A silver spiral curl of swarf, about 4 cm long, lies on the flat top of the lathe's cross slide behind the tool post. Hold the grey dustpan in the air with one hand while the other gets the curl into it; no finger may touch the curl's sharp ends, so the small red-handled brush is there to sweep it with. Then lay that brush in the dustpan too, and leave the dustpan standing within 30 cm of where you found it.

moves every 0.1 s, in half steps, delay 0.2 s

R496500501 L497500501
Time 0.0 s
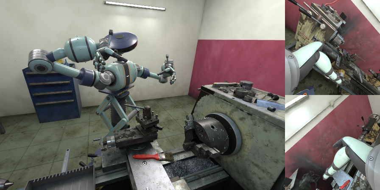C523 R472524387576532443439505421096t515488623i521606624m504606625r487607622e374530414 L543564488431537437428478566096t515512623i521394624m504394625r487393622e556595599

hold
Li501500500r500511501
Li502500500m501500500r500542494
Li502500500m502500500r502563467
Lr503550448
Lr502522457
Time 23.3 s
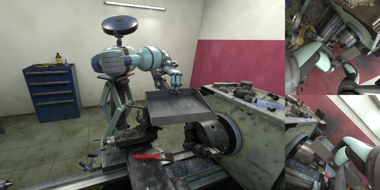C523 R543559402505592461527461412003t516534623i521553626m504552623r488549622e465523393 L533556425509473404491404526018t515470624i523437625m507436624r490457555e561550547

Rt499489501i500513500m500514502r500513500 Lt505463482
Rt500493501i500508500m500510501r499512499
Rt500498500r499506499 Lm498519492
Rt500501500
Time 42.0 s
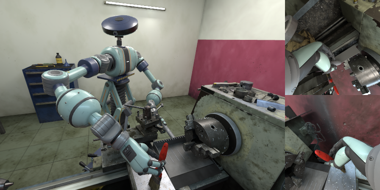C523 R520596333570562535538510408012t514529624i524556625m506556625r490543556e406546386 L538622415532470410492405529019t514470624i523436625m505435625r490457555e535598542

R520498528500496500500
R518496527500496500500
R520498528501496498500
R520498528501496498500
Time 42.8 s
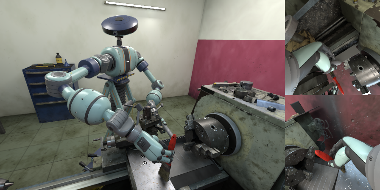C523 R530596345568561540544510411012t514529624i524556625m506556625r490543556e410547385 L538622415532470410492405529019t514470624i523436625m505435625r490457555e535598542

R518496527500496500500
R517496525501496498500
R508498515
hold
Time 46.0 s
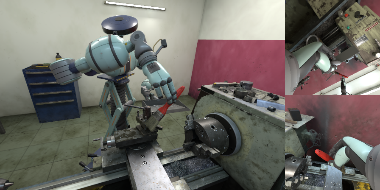C523 R526546353536593505515499401000t516538622i523550623m506551621r490543556e423531383 L526601486523442422483418555019t515470624i523436625m505435625r490457555e528596614

R504480514490510518500t500508497i499497500m500499501e571484502 L509420440490502497500e548500425
R505478516490512518500t499494503i501504503m501505505r500497510 L511424434494504498500e558486418
R506482519490512518500t499497503i501501502m501502504 L512428430498506499500e564474414
R510486520490510518500i501500501m500500502 L513432427502508501500
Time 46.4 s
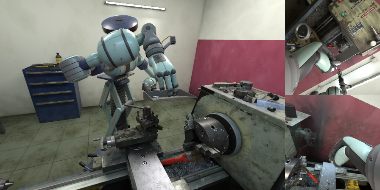C523 R527541355523597495507493401000t516540622i523551624m506550623r490542558e432528383 L528583473521438424483422560019t515470624i523436625m505435625r490457555e538596599

R511488518491510516500t500503501i500498500m500498500 L512440432502508501500
R504494512495506509500t500505500m500499500 L506464462
Rt500505500
R492496504t500506498i499497499m500497499
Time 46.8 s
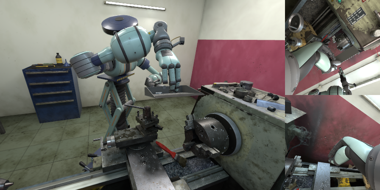C523 R529539357512598487502487401000t515539625i524551625m506551625r490540566e441525385 L531572460518441421487419558019t515470624i523436625m505435625r490457555e549588584

R492496506t501513495i498493498m499493497r500500497 L494496504500500500500t504464482
Rt501509497i499495499m499495498
Rt500503499i500498499m500498499r500500497
Rr500500497
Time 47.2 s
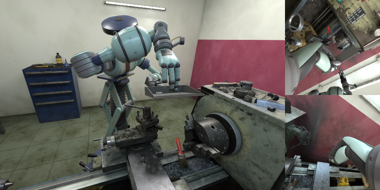C523 R528539358512598487502487401000t515542624i523550626m506549625r490541564e441525384 L531572460518443420487418556019t515470624i523436625m505435625r490457555e549587584

Rm500499499
Ri500501500m500499500r500501499
hold
Ri500501500r500500501
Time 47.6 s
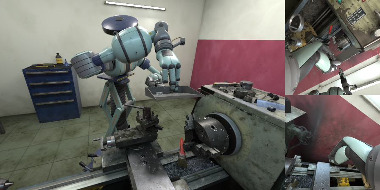C523 R528539358512598487502487401000t514540624i523547625m506550625r490541561e441525384 L531572460518443420487418556019t515470624i523436625m505435625r490457555e549587584

R497498501
Rt501504499i500502500
hold
Ri501502500
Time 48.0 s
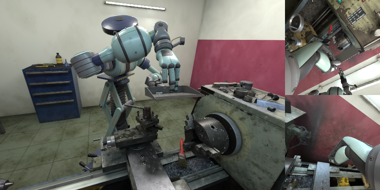C523 R528539357512598487502487401000t514540625i523548625m506549625r490541562e441525384 L531572460518443420487418556019t515470624i523436625m505435625r490457555e549587584

hold
hold
Rr500500501
Rt500504498m500500499
hold
Rm500499499
Rt501505499
Rr500500499
Rr500500498
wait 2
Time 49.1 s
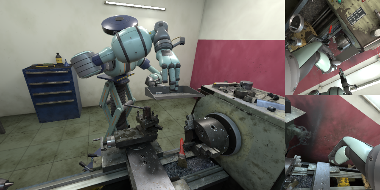C523 R528539358512598487502487401000t515540624i523548625m507550625r490541562e441525384 L531572460518443420487418556019t515470624i523436625m505435625r490457555e549587584

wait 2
Rt500504498
Lt503464482
hold
R490502505499496502500t500502499i501504501m500501500r500500501 L499488497
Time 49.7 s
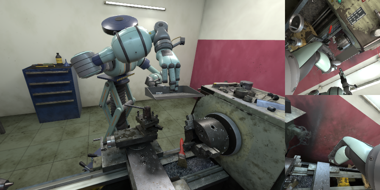C523 R528539358512598487502487401000t514540624i523548625m507550625r490541561e441525384 L531572460518443420487418556019t514470624i523436625m505435625r490457555e549587584

R480506510499490504500t500493501i503513502m500511501r500500503 L502474494496500499500
R465510516498480506500t500482501i502522502m501520501r500499504 L506454487498500499500
R451514520497472510500t500480500i502525500m500522500r500499504 L511434480500502500500
R442518523496468511500i500517498 L514418477501502503500
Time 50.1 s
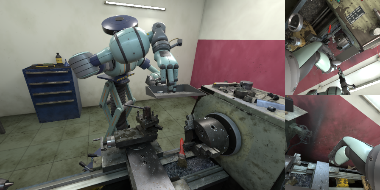C523 R525541359510599487510486402011t514533625i525558628m507560625r490540564e436527384 L532568459518443420487418555019t514470624i523436625m505435625r490457555e552583581

R442518523496466511500i499509499r500500501 L517408474501502503500
R445520526498464512500t501498500i498502499 L519404475502500501500
R450520530498466512500 L523404482502498501500
R460524538498466512500 L525404489501492503500
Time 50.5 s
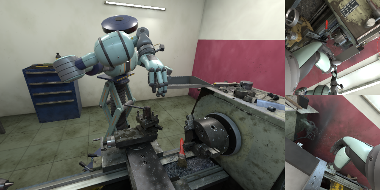C523 R513545364505599486537485408040t514519624i524574626m507574625r490540566e420531383 L537549453518448417489415551019t514470624i523436625m505435625r490457555e561565573

R474528546498466512500 L525404495499488502500
R498532558497470510500 L525406506499482502500
R529536571497474510500 L530408518501476503500
R555536575499480508500e579492490 L531416527501472503500
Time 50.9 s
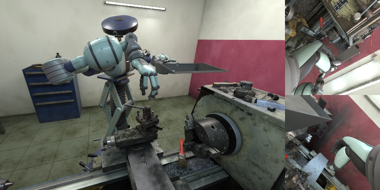C523 R508552373500599484559487420040t515519624i524574625m507574625r490540566e412533384 L543530452526451417487413547019t514470624i523436625m505435625r490457555e565546569

R571536572501488504500 L531428535501468503500
R574534569499490502500 L527440540501468503500
R573540566499490504500 L522446541499468502500
R566544562499488504500 L516458535498472499500
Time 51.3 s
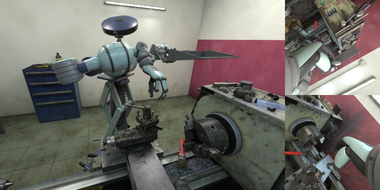C523 R522561389497598483569489428040t515519624i524574625m507574625r490540566e428532383 L551514459546456423479410539019t514470624i523436625m505435625r490457555e565530567

R560550555499484504500 L508470526498480499500
R553554549498482506500 L503482516498488499500
R546558545498480506500
R544562540498478506500e561520514 L497496501
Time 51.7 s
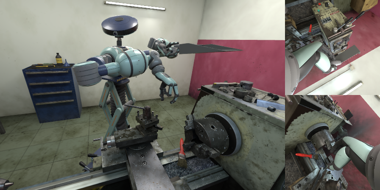C523 R536572401495598481577492437040t515519624i524574625m507574625r490540566e445535384 L555508466558458430474409533019t514470624i523436625m506435625r490457555e564524566

R541566536498478508500 L496496501495500496500
R537568535498476508500
R535574535499474508500
R533572534498474508500
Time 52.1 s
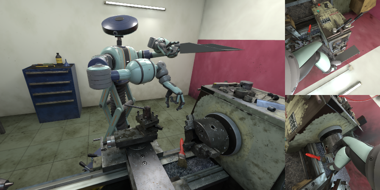C523 R546587409492597478587496451040t515519624i524574625m507575625r490540566e455539387 L555508466558457431474410534019t514469624i523436625m505435625r490457555e564523566

R534568532498476508500
R529558528498478506500e548524522
R520542521499484504500
R508524513499490502500
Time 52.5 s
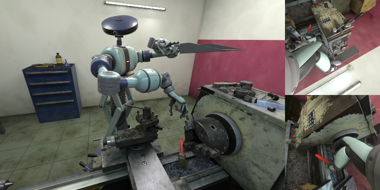C523 R554602416490596475595501468040t515519624i524574625m507575625r490540566e462545390 L555508466558457431474410534019t514470624i523436625m505435625r490457555e564524566

R500508506
hold
hold
hold
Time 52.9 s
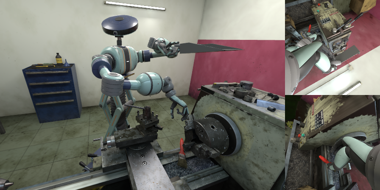C523 R555606417491596475596502472040t515519624i524574625m507575625r490540566e464547391 L555508466558457431474410534019t514470624i523436625m505435625r490457555e564524566

R497498503
hold
L495498503
hold
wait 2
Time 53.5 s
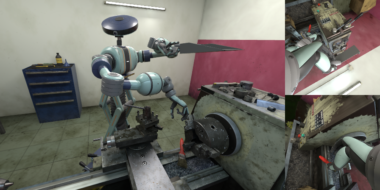C523 R555606417491596475596502472040t515519624i524574625m507575625r490540566e464547391 L555508466558457431474410534019t514470624i523436625m505435625r490457555e564524566

L496496501
hold
Re518492508
Re521468507
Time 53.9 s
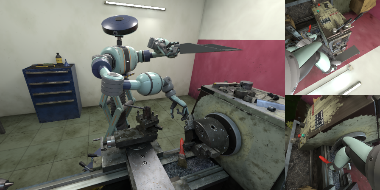C523 R555606417491596475596502472040t515519624i524574625m507575625r490540566e464547391 L555508466558457431474410534019t514470624i523436625m505435625r490457555e564524566

R497496503e528454511
Re527454513 Le504518506
R499492504e529448516 L496492501495500496500
R497502503e528452518 Lt505463482
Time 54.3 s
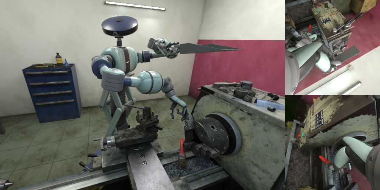C523 R555606417490596474596502472040t515519624i524574625m507575625r490540566e466537391 L555509466558457431474410534019t514470624i523436625m505435625r490457555e564524566

Re532450523
R497498503e532452525 L495494503
Re531452527
R497496503e532456530
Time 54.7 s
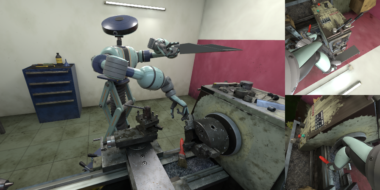C523 R555606417490596474596502472040t515519624i524574625m507575625r490540566e469524394 L555509465558457431473410534019t514469624i523436625m505435625r490457555e564524565

R496496505e535454535
Re538454540
R497498503e538456544
Re538460546
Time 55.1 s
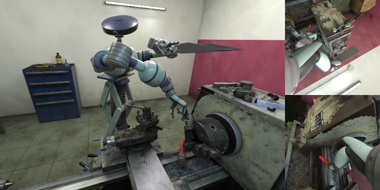C523 R555606417490596474596502472040t515519624i524574625m507575625r490540566e473512401 L555508466558457431473410534019t514469624i523436625m505435625r490457555e564524566

Re532474538
R497496503
hold
hold
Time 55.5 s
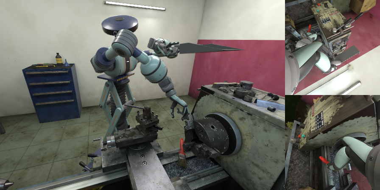C523 R556605417490596474596502472040t515519624i524574625m507575625r490540566e477504407 L555508466558457431473410534019t514469624i523436625m505435625r490457555e564524566

hold
hold
hold
R497514495e516534495
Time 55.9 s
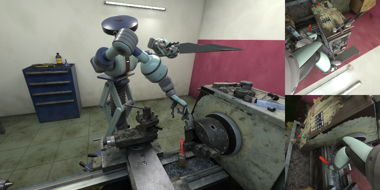C523 R556606417490596474596502472040t515519624i524574625m507575625r490540566e477504407 L555508466558457431473410534019t514469624i523436625m505435625r490457555e564524566

R502530486499500502500e516556484
R506544477e517574480
R507554473497500503500e517584480
R507558473497500503500e516592482
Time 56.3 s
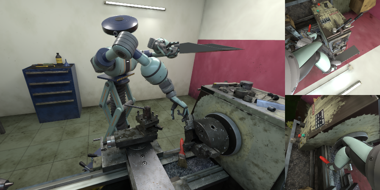C523 R557610415489596474596503472040t515519624i524574625m507575625r490540566e477512403 L555508466558457431473410534019t514469624i523436625m505435625r490457555e564524566

R509556473497500503500e514590488
R508556475497502503500e515590494
R506554475497502503500e516584501
R505544478497500503500e515574505
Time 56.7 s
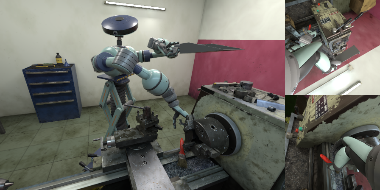C523 R560623409486595472596505472040t515519624i524574625m507575625r490540566e478529399 L555509466558457431473410534019t514469624i523436625m505435625r490457555e564524566

R503534484e512562508
R499520491
hold
R497496503 Lt505464482i498516495m500518492
